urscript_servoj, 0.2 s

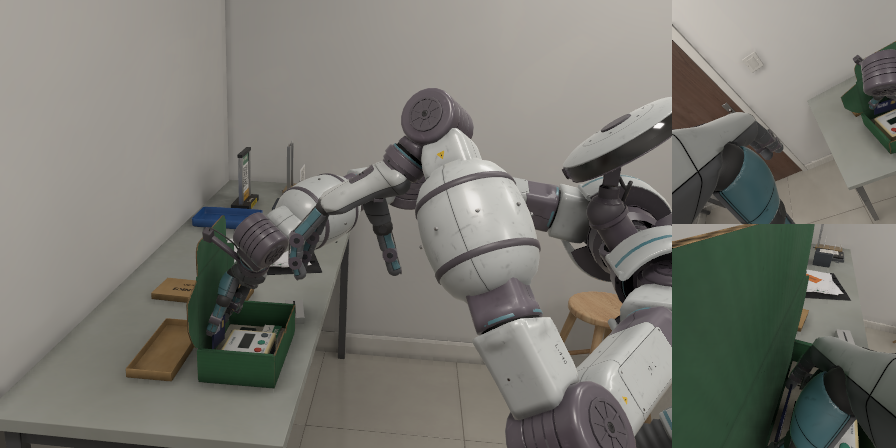R joints 137 5 -105 64 -105 94 -23, 950 55 98, 39 20 -90, 1 -98 -21, 56, tips 21 5 153, 21 107 154, 9 56 79. L joints 116 61 -32 115 70 -116 46, 648 381 378, 1 1 -100, -98 -18 -1, 119, tips 22 14 152, 30 -130 154, 6 -130 154. Torso joints 280. Base. Camera 555 1343 764, 11 -94 -32, -99 -13 3
servoj([2.3828, 0.0941, -1.8303, 1.1244, -1.8288, 1.6357, -0.4020]) # right
rq_move(135) # right
set_thumb([0.021, 0.005, 0.153]) # right
set_index([0.021, 0.107, 0.154]) # right
set_middle([0.009, 0.056, 0.079]) # right
servoj([2.0219, 1.0583, -0.5528, 2.0041, 1.2266, -2.0209, 0.8040]) # left
rq_move(0) # left
set_thumb([0.022, 0.014, 0.152]) # left
set_index([0.030, -0.130, 0.154]) # left
set_middle([0.006, -0.130, 0.154]) # left
set_torso([0.280])
set_base([0.000, 0.000, 0.0000])

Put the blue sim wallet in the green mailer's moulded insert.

servoj([2.3729, 0.0944, -1.8359, 1.1284, -1.8364, 1.6272, -0.3933]) # right
rq_move(168) # right
set_thumb([0.021, 0.015, 0.153]) # right
set_index([0.023, 0.098, 0.154]) # right
set_middle([0.009, 0.056, 0.078]) # right
